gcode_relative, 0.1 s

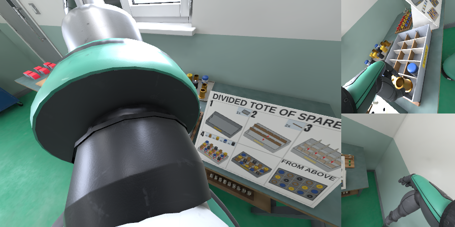R 418 -310 527, 0 0 -100, 100 0 0, 96, tips 15 -12 123, 21 106 124, 4 106 125, -13 107 122, -28 104 102. L -21 536 111, 0 0 -100, -100 1 0, 18, tips 16 -23 124, 15 -69 125, 7 -45 63, -10 -42 56, -22 -42 51. Base. Head 71 48. Camera 62 74 533, 15 63 -76, 94 -33 -8

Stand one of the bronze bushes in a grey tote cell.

T2 G91 G1 X0.4 Y0.4 Z-12.1 A0.0 B0.0 C0.0 S3.3
